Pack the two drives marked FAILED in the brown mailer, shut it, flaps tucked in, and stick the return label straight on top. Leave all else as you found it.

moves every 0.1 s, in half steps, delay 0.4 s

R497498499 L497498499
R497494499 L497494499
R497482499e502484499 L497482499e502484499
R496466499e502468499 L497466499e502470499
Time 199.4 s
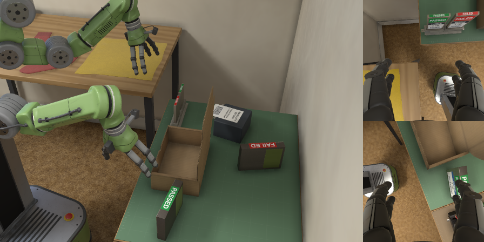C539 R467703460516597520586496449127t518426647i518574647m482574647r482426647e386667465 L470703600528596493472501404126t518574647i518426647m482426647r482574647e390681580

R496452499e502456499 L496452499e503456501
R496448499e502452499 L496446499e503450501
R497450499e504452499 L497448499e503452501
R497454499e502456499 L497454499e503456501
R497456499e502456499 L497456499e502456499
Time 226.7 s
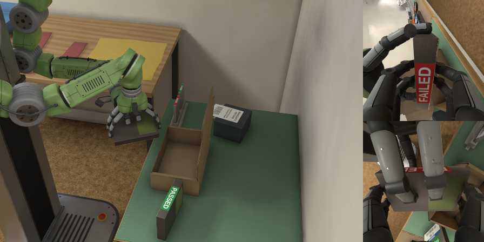C539 R465710506497600508596500529127t518421642i518579642m482579643r482421643e396666476 L465710509542528414492596527019t518518646i518483646m482483646r482518646e362682572

R544500457 L545498458
R562498465 L562498465t500479491i500528486m500528486r500470486
R571498472 L571498472t500493498i500510497m500510497r500489497
R573498478 L573496478t500501500i500499500m500499500r500500501
R562496484 L562496484t500501500i500499500m500499500r500501500
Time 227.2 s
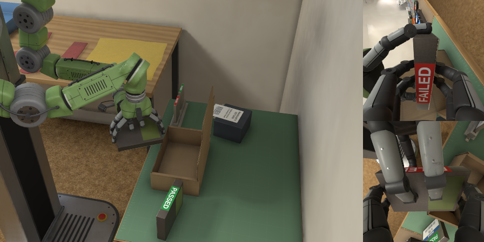C539 R472710497497600509596500529127t518421642i518579642m482579643r482421643e400666475 L471710501542528413493596527019t518518646i518483646m482483646r482518646e371685576

R547494487 L547496489t500501500i500498500m500498500r500501500
R525496493 L520494503t500501500i500498500m500498500r500501499
R512494498 L497490520t500504499i500494500m500494500r500504499
R503494497501492497500 L479484542502500499500t500511499i500488500m500488500r500510499
R502492495501484496500 L472480557504500501500t500503499i500497500m500497500r500502499
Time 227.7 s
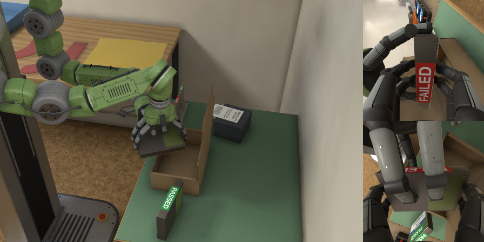C539 R489711491497600508596501529127t518421643i518580642m482579643r482421643e416663476 L488710495542527413492596527024t518522647i518481647m482481647r482522647e388690571

R510492492504470492500 L472480559512498504500t500498500r500499500
R516490490505458490500e509512495 L475480554520496508500t500494500i500503500m500503500r500495500
R520492491507452489500e512516493 L485484546528494513500
R521494494508450487500 L492486541536490517500
R523496500508450487500 L500488542539486520500
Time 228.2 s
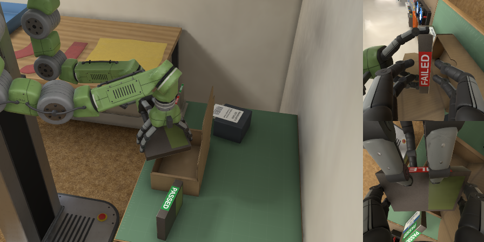C539 R492710490498600509591498540127t518421643i518579642m482579643r482421643e418663475 L485706506542531415491595531037t518528646i518475647m482475647r482527646e382689570

R521500505508452487500 L507488549540482522500
R520508510510452486500 L514490557536476523500
R521518512507452485500 L521494563535470526500
R522530513501456485500 L526496565531466527500
R521540516495460487500 L530498566529464528500
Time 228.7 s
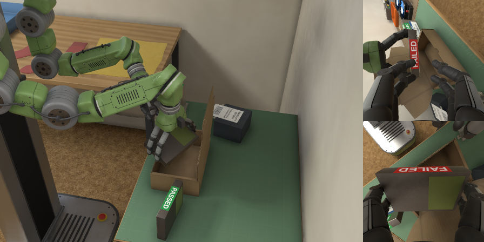C539 R498710490503598517563485576127t518421643i518579642m482579643r482421643e421667474 L484703519542562434473579556032t518524646i518476647m482476647r482524646e384687570

R519552517489466487500 L533502567525464529500
R516558515480474486500t500531508r500545508 L535506566524462530500
R511560513473486484500 L533510562520460531500
R508556510470494483500 L530510559518460532500
R503550508476498485500 L527512552519460534500
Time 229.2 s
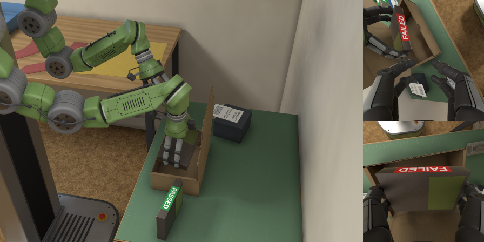C539 R505721493508598519527480594127t518421642i518579642m482579643r482421643e424671475 L491703537539586466438551560032t518524646i518476647m482476647r482524646e399685568

R501542504481502488500 L524514544517462534500
R498532501488502491500 L519516534513464531500
R497524499494502496500t500523507i500469509m500469508r500534508 L513516525512468528500
R496518501t500508503i500490504m500490504r500511504 L507514512508476523500
R498510501t500499500i500501500m500501500r500499500 L502510506505484515500
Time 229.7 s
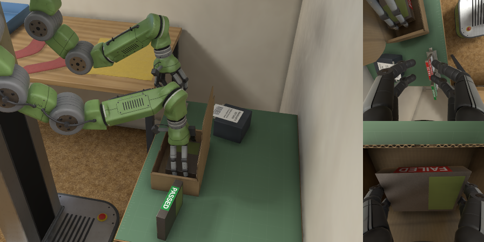C539 R508736495518598498519499598127t518421643i518579642m482579643r482421643e421676480 L499707553517598492410519538032t518524646i518476647m482476647r482524646e418678566

R498502501t500499499i500501499m500501499r500499499e503502501 L499504503503492508500e512482498
R496500499t500499499i500501499m500501499r500499499 L496500501501496502500
Rt500499499i500501499m500501499r500499499
Rt500493495i500505496m500506496r500494496
R497496497t500490493i500510493m500508494r500490493
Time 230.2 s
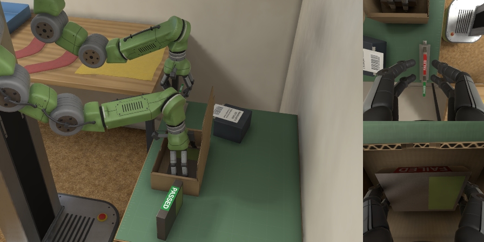C539 R508741495520598495519501598127t518418641i518583641m482582642r482418642e420678480 L501711557500600500402500520032t518524646i518476647m482476647r482524646e427671565

R497488499t500493496i500508495m500507496r500492495 L499498498
R496470499500502500500i500504498m500503498r500497498
R494452500503506501500t500503503i500499502m500499501r500502502
R493434498506514500500t500509506i500492506m500492505r500508506
R488428496511524500500t500513509i500488509m500489508r500511508
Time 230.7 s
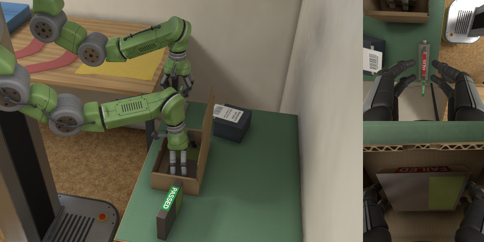C539 R508740495520598495519501598127t518410635i518590635m482589637r482410636e420678480 L501711557500600500402500519032t518524646i518476647m482476647r482524646e427670565

R482426492515536501500t500512507i500487508m500490507r500512507
R477430485518544502500t500509505i500487507m500490506r500512506
R477434477520550503500t500508503i500487504m500488504r500512504
R474440469521552505500i500489502m500488502r500509502
R474446458520552508500t500505501i500489501m500490501r500510501
